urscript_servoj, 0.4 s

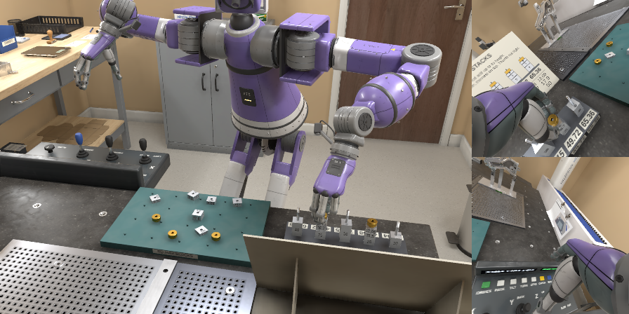R joints 118 97 -65 143 80 -91 62, 350 -332 272, 0 0 -100, 95 -30 0, 96, tips 15 -12 123, 21 106 124, 4 106 125, -13 107 122. L joints 109 97 -99 120 65 -44 32, 422 404 92, -1 0 -100, -100 1 1, 27, tips 15 -26 124, 23 -68 125, 6 -68 125, -10 -40 66. Torso joints 444. Camera 1225 640 695, -76 -44 -48, -50 87 -1
servoj([2.0642, 1.6889, -1.1324, 2.4949, 1.3913, -1.5808, 1.0744]) # right
rq_move(0) # right
set_thumb([0.015, -0.012, 0.123]) # right
set_index([0.021, 0.106, 0.124]) # right
set_middle([0.004, 0.106, 0.125]) # right
set_ring([-0.013, 0.107, 0.122]) # right
servoj([1.9088, 1.6922, -1.7312, 2.0874, 1.1274, -0.7759, 0.5629]) # left
rq_move(183) # left
set_thumb([0.015, -0.026, 0.124]) # left
set_index([0.023, -0.068, 0.125]) # left
set_middle([0.006, -0.068, 0.125]) # left
set_ring([-0.010, -0.040, 0.066]) # left
set_torso([0.444])

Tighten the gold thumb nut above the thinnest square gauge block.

servoj([2.0639, 1.6885, -1.1338, 2.4939, 1.3898, -1.5797, 1.0739]) # right
servoj([1.8756, 1.5318, -1.7003, 2.2035, 0.7615, -1.3194, 1.5731]) # left
rq_move(181) # left
